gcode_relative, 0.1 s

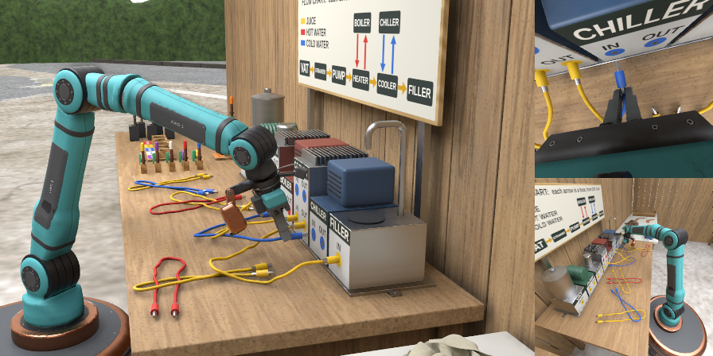R 610 -580 60, 32 -3 -95, -7 -100 0, 8. Base. Camera 144 -1854 536, 31 92 -24, 95 -32 -1

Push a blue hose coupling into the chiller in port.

G91 G1 X0.0 Y0.0 Z0.0 A0.0 B0.0 C0.0 S0.0
